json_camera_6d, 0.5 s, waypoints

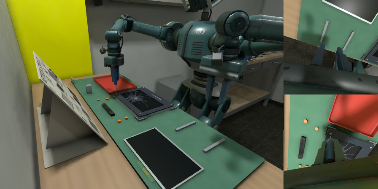R -136 -81 846, -2 91 41, 41 -37 83, 17. L 225 10 502, -2 91 41, -65 -32 69, 30. Base. Camera 392, 2 -91 -41
{"right": {"position": [-0.136, -0.081, 0.846], "rotation": [-0.911, -0.186, 0.368, 0.413, -0.369, 0.833], "gripper": 0.017}, "left": {"position": [0.225, 0.010, 0.502], "rotation": [-0.758, 0.259, -0.599, -0.652, -0.322, 0.686], "gripper": 0.030}, "base": [0.000, 0.000, 0.000]}

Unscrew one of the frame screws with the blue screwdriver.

{"right": {"position": [-0.136, -0.082, 0.846], "rotation": [-0.099, -0.412, 0.906, 0.995, -0.026, 0.097], "gripper": 0.000}, "left": {"position": [0.225, 0.010, 0.502], "rotation": [-0.758, 0.258, -0.599, -0.652, -0.322, 0.686], "gripper": 0.030}, "base": [0.000, 0.000, 0.000]}
